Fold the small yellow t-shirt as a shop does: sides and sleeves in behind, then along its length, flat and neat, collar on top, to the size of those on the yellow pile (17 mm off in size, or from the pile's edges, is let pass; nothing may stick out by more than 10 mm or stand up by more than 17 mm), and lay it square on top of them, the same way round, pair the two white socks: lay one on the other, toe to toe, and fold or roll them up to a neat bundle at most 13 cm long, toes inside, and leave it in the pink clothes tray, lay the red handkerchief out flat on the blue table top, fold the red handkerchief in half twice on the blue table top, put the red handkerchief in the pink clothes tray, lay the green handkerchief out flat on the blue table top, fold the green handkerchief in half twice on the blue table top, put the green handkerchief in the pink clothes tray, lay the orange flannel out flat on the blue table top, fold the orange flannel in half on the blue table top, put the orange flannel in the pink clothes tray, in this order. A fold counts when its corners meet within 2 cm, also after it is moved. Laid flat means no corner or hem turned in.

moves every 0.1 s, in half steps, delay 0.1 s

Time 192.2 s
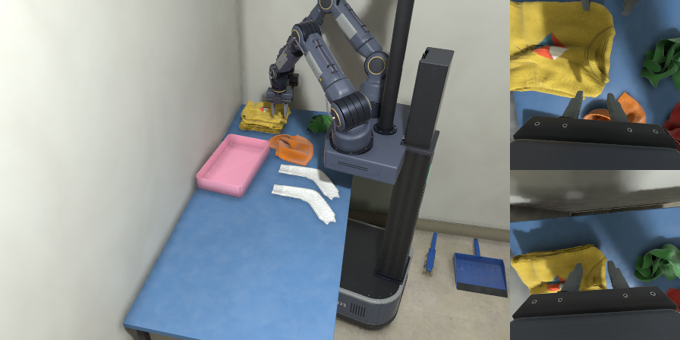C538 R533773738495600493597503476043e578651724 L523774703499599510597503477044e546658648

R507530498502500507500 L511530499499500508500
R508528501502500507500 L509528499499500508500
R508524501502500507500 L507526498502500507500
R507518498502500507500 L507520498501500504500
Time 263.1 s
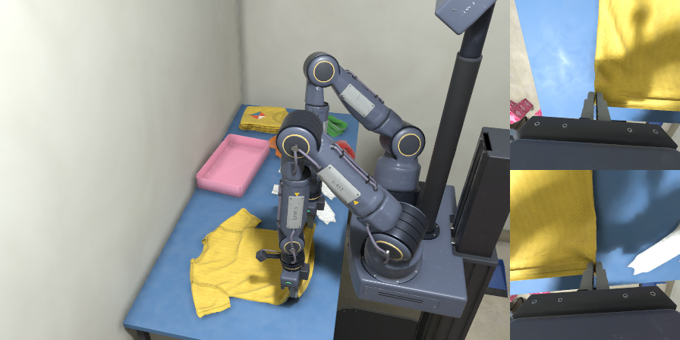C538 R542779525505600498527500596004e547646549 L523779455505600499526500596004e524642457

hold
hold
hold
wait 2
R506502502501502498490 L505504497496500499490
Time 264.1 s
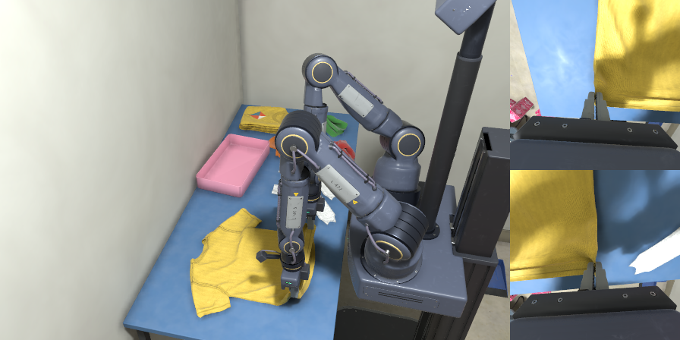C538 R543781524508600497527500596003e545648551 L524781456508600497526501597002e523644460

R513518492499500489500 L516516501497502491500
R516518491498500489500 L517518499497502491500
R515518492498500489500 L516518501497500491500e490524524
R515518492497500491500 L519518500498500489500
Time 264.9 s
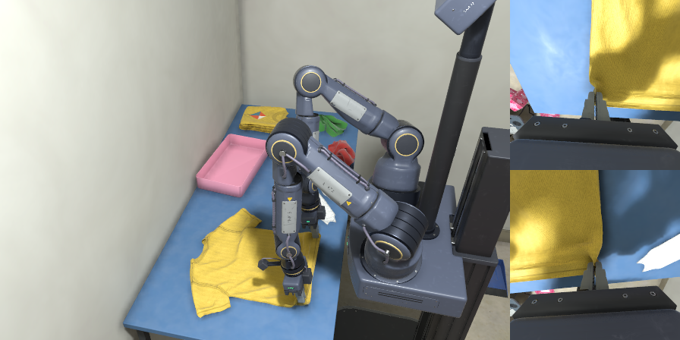C538 R547788521520598495527500596003e539659554 L529788456520598494527501596002e518653465

R516518495499500496500 L515518499499500496500
R514516496499500497500 L516516497499500496500
R514514496499500497500 L514514496
R511510498499500497500 L511510498499500497500
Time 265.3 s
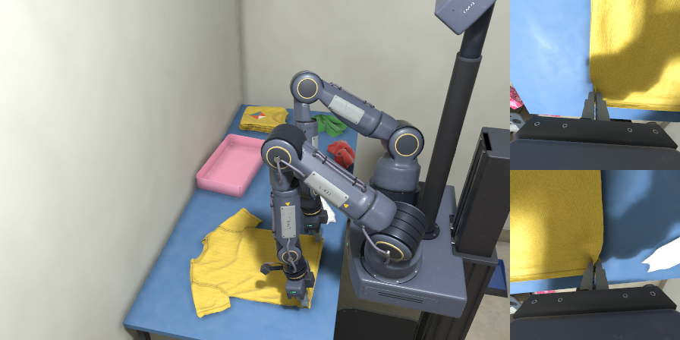C538 R550792520523597494527500596003e536662553 L532792455523597493527501596002e515657466

R509508499 L509508497
hold
hold
hold
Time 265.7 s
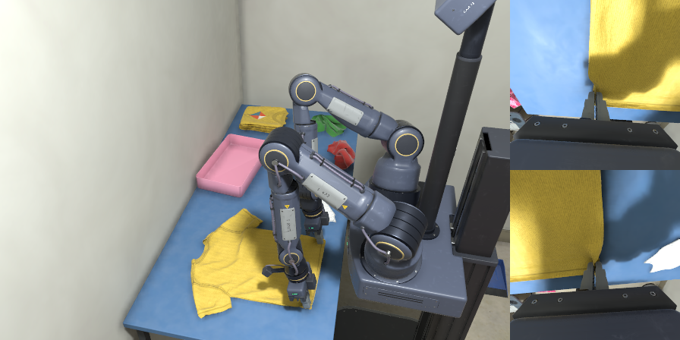C538 R551793520523597493527500596003e536663552 L533793455524597493527501596002e514658466

R503498499500500500527 L503498499500500500528
hold
R502498501
hold
hold
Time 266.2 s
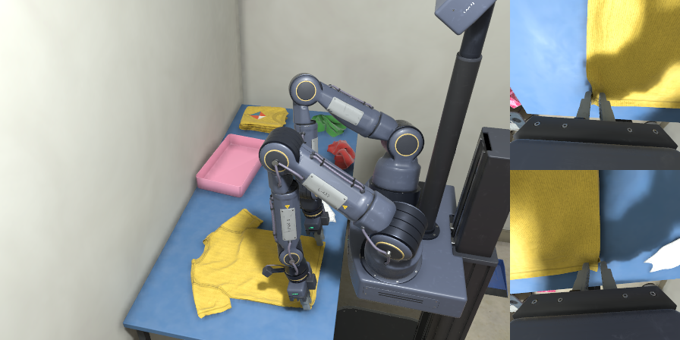C538 R551793520523597493527500596030e536663553 L533793455524597493526500596028e514658465

hold
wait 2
R502496501 L500496500
R501484503 L498484499
R500470506 L495468496
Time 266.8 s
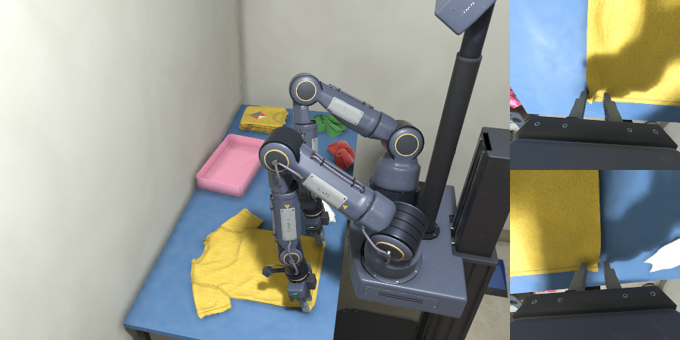C538 R551792520523597493527500596030e537662553 L533793455524597493527501596030e515657466

R496456513 L490454492
R490450518502500501503e534468549 L482450490
R482458521501500503500e531472540 L475460492501500504500
R475474525502500507504e525478527 L467474493502500507504
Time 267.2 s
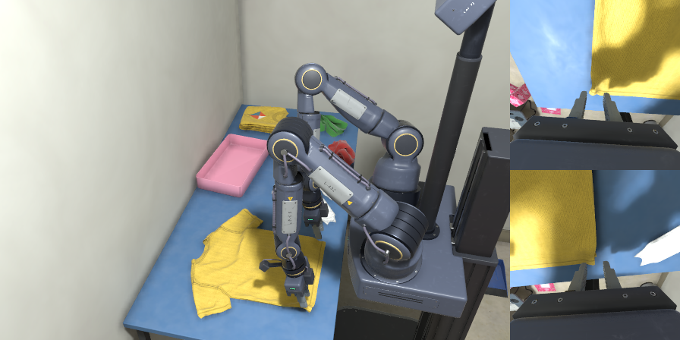C538 R549783523523597494527500596030e543655561 L530783454523597493527500596030e521648464

R468482527503500509500e519484519 L458482494501500509500
R461484529503500509500e517488518 L451484494503500509506
R454486531501500509500 L446486499503500509500
R447488533503500509504 L439488500503500509508
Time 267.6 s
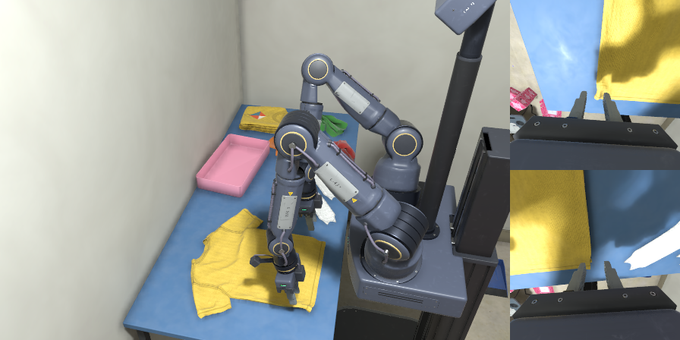C538 R540779530516599495527500596034e547652566 L519779453516599495526500596036e523645461

R440490533503500509500 L432490502501500509500
R435490537503500509500 L425490504501500509500
R428492539503500509500 L420492507503500509500
R421492539503500509505 L415492509503500509504
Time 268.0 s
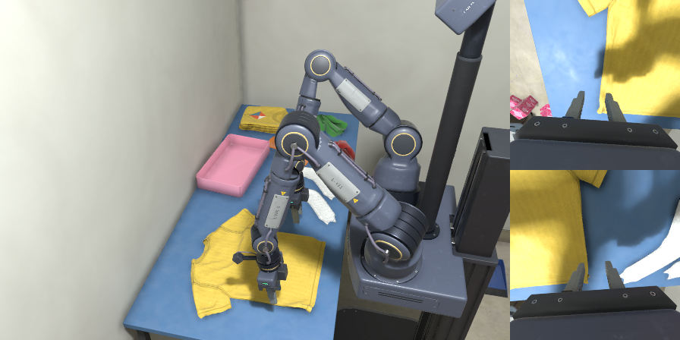C538 R526777538510600498527500596038e549652570 L503777454510599497526500596038e522645460

R413492538503500509500 L404494510502500511500
R410494541503500509500e492528523 L401496513501500509500
R408496541503500509500 L400496515501500509500
R413498538501500509500 L406496515503500509503
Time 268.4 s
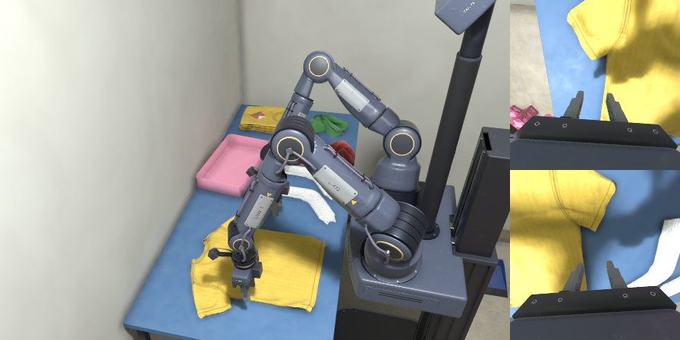C538 R509776545504600499527499596043e548657574 L484777456505600498526501596042e519650461

R427496530502500507500 L422496512
R451498519501500504503 L447498507501500504500
R475498511 L473498504
L494498500501500503500
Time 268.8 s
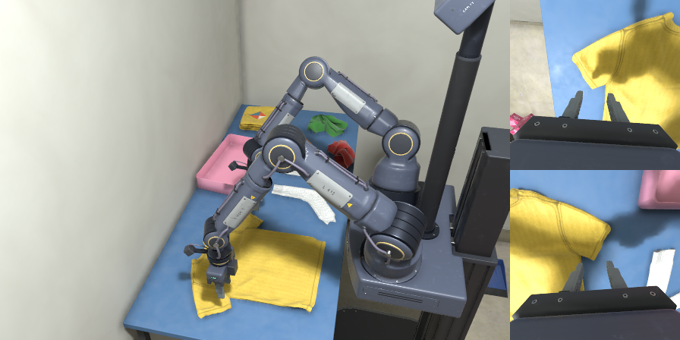C538 R495776551500600500527500596044e546662575 L469776458500600499526501596045e515654461

R500498500
hold
hold
hold
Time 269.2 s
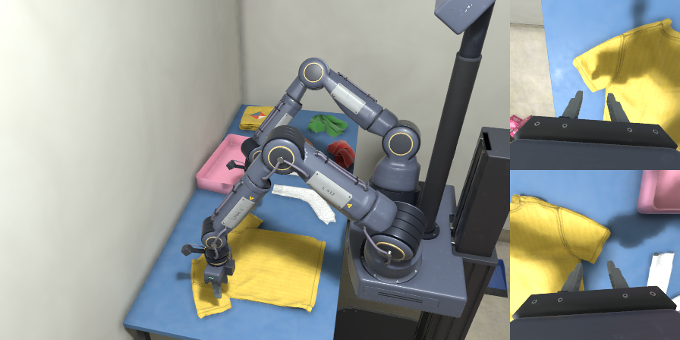C538 R495776552500600500527500596046e545662575 L469776458500600500526500596045e515654460

R504502499502504501500 L503502499500496500500e499508510
R504504499502510501500 L503506499500492500500
R503508499500516500500 L503510497500486500500
R503512499500520500500 L502512494500480500500
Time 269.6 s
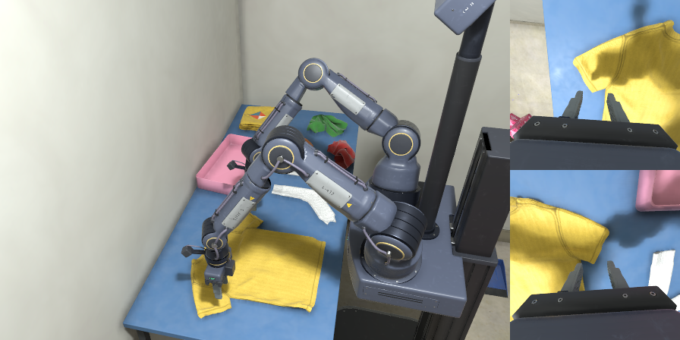C538 R495778552500600500535500594046e545662574 L469778458500600500519500598045e515655462

R504514499500524500500 L502514494500476500500
R504514499499526502500 L504514495499474502500
R506516500499528502500 L504514495499474502500
R506516500500528500500 L504516495500474500500
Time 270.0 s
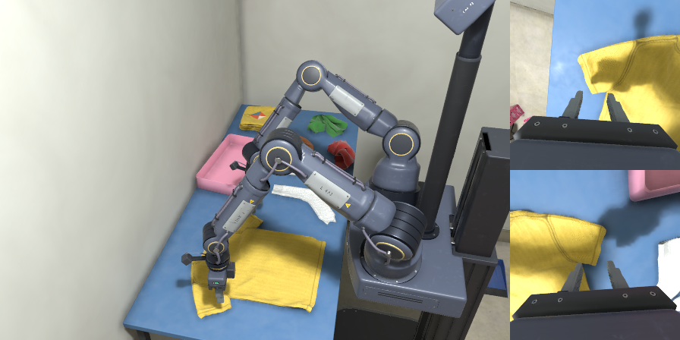C538 R496781552499600500551500586046e543663572 L470781457499600499503501600045e514657463

R504516499500528500500 L504516495500474500500
R503514499500526500500 L504516493500474500500
R504514499500524500500 L504514495500478500500
R506514500500524500500 L502512494500480500500
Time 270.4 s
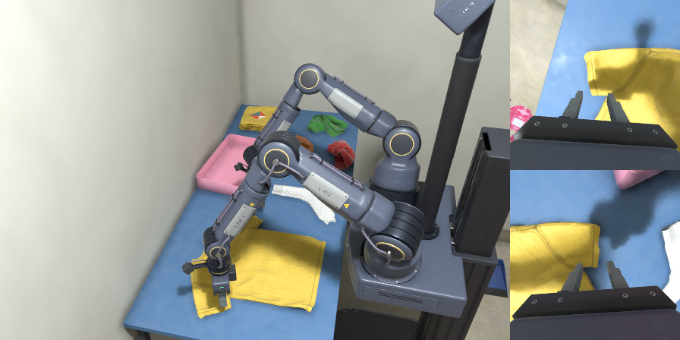C538 R496784552500600501567500575046e542664570 L470785456500600499484501599045e513660465

R504510499500518500500 L503510497500484500500
R504506499500512500500 L503508497500488500500
R503502499499506502500 L503502499500494500500
hold
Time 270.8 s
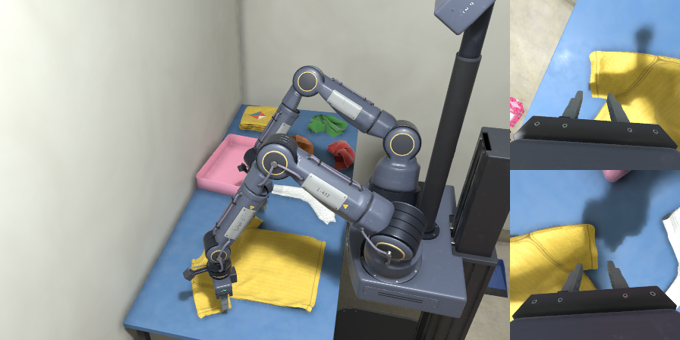C538 R497786552500600500574500567046e541664569 L470786455500600499475501597045e512662465

R500498500500500500500 L502498501
hold
hold
R503508499 L502508501
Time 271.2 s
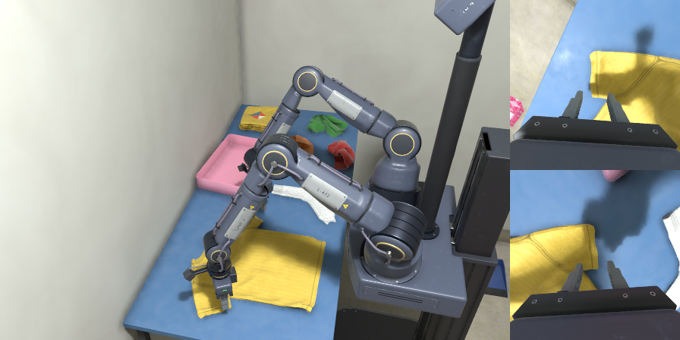C538 R497786552500600500574500567046e541665569 L470786456500600499475501597045e512662465

R503518499e492518504 L503518499
R502524501e492522506 L501524498
R502522501 L500522500
R502522501 L502522501
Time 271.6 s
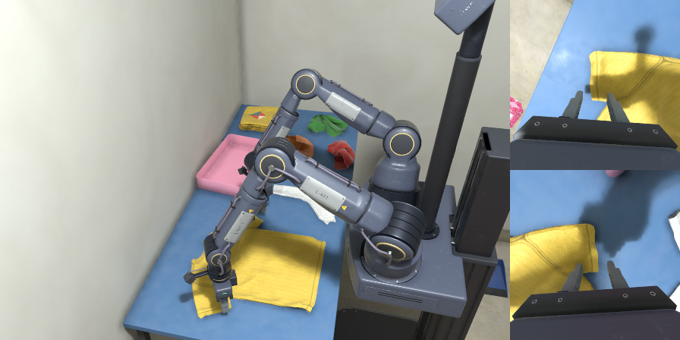C538 R497791552500600500574500567046e539668569 L470791456500600499475501597045e510665465

R503520499 L503520499
R503512499 L503512499
hold
hold
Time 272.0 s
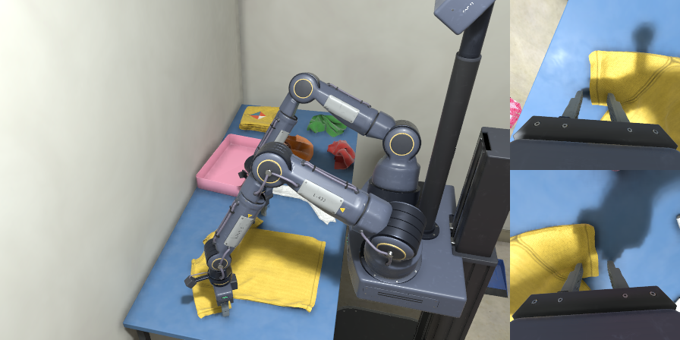C538 R497794552500600500574500567046e538670569 L470794456500600499475501597045e509668465

hold
R502502501 L502500501
R500504500 L502504501
R502504501
R502504501 L501504498
R502504501 L501504498
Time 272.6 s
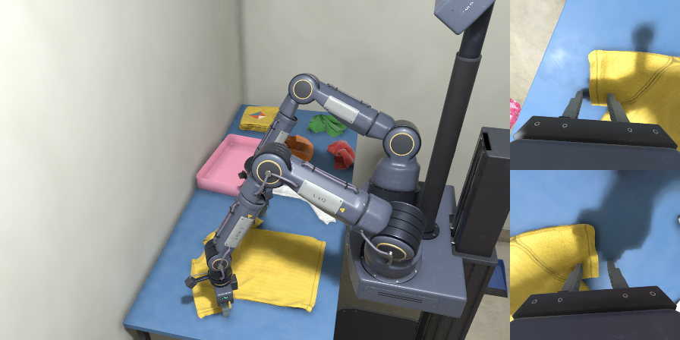C538 R497795552500600500574500567046e538671569 L470795456500600499475501597045e509668465

R501504498 L503506499
R503504499 L502504501
R502504501 L502506501
R502506501
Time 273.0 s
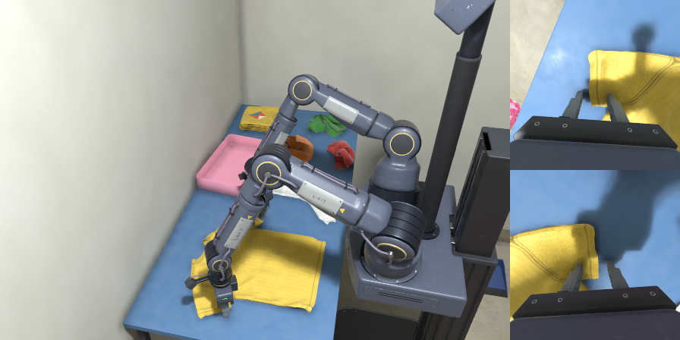C538 R497796551500600500574500567046e537672569 L470795456500600500475500597045e509669465

L503504499
hold
hold
R502504501
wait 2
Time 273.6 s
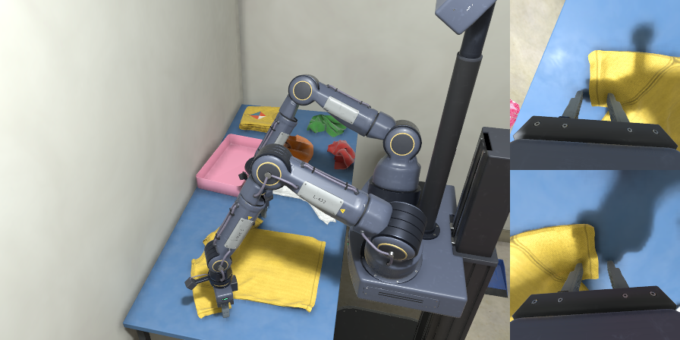C538 R497796552499600500574501568046e537672569 L470795456500600500475500597045e509669464

R502504501503500499496 L502504501500498500496
R501504498
R501504498500500500492 L501502503497500501493
R501504498
R502504501501502498497 L501504503498500499490
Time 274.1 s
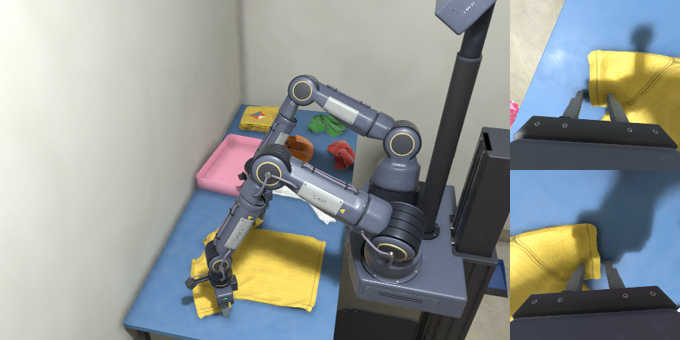C538 R496796551499600500574501568038e537672569 L470795456499600500475500597038e509669465

R501504498 L502504501
R501502498503500499496 L502502501500500500497
R501504498 L501504503
R501504498500500500497 L501504503498500499497
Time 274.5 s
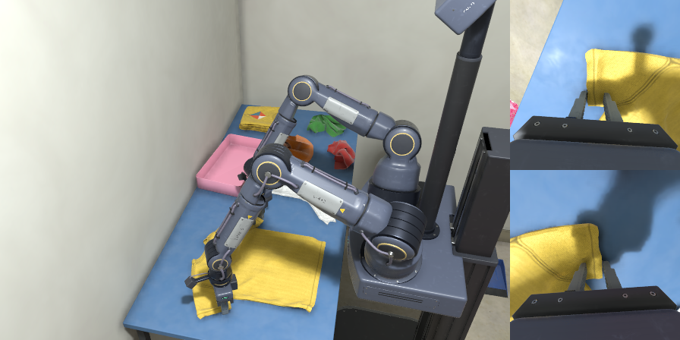C538 R496796551499600500574500567031e537672568 L470795457499600500475500597031e509669465

hold
R501504498501500498497 L501504503500500500496
hold
R501504496500500500497 L504504501500500500497
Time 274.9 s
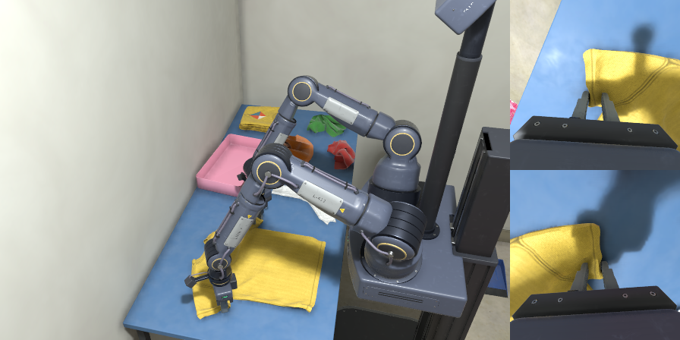C538 R495796551500600500574500567025e537672568 L469795457499600500475500597024e509669465

L503504503
R501504498500500500496 L503504503498500499497
R501504496
R501504496503500499497 L502504501498502499497
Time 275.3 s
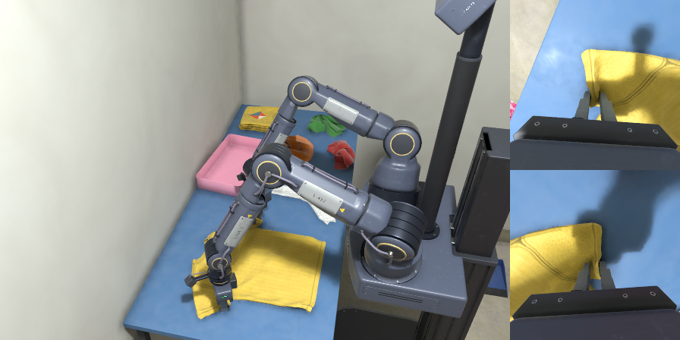C538 R495796550499600500574501567014e537672568 L469795458499600500474500597014e509669466

L501506503
R499504496501498498493 L503506503500500500493
R497504495500498500493 L502504507500500500493
R499504496500500500495
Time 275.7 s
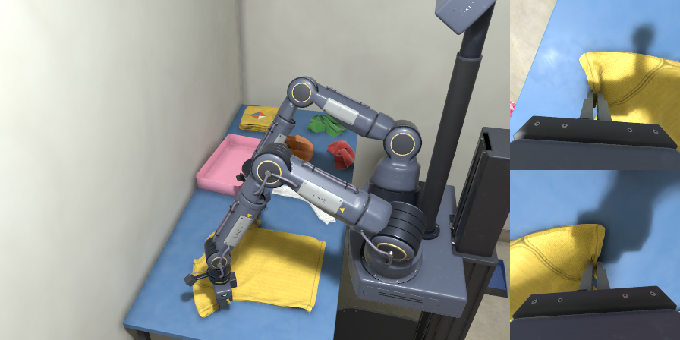C538 R494796550500600500574500567005e536673567 L469795459499600500475500597005e509669467

L503504503500500500495
R501504498
hold
hold
R503502499500498500500 L503502499499502497500
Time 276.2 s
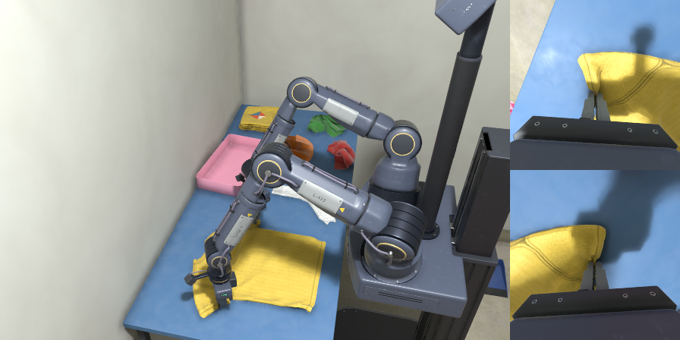C538 R494796549500600500574500567003e536673567 L469795459499600500475500597003e509669467

R502498501500496500500 L503498499
R502492501500494500500 L503492497500504500500
R504484501500494500500 L501484496500508500500
R504478501500492500500 L501480496500510500500
